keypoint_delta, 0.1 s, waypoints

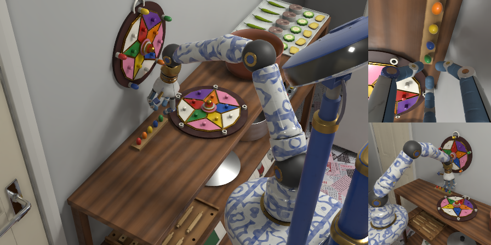R -78 1260 1445, -18 98 10, -61 -19 77, 26, tips 0 -21 146, 18 10 146, -18 11 147. Base. Camera 2179, 0 68 73, 100 0 0

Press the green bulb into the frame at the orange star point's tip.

R500500500498499504503501497t500500500i500500500m499499500 B500500500
